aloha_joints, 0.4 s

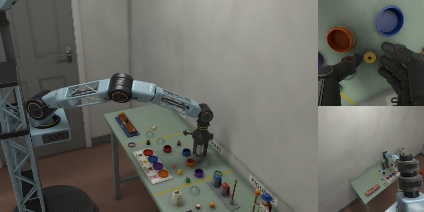R joints 43 65 32 58 148 -65 113, 835 -415 34, -1 2 -100, 59 81 1, 36, tips 0 -31 176, 30 29 178, 0 29 178, -30 29 178. Torso joints 461. Base. Camera 14 -1658 1138, 36 80 -47, 92 -40 2
[0.748, 1.140, 0.566, 1.012, 2.587, -1.135, 1.979, 0.24, 0.000, -0.031, 0.176, 0.030, 0.029, 0.178, 0.000, 0.029, 0.178, -0.030, 0.029, 0.178, 0.461, 0.000, 0.000, 0.000]

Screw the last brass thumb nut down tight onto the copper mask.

[0.771, 1.167, 0.620, 1.014, 2.524, -1.134, 2.005, 0.24, 0.000, -0.031, 0.176, 0.030, 0.028, 0.178, 0.000, 0.029, 0.178, -0.030, 0.028, 0.179, 0.461, 0.000, 0.000, 0.000]
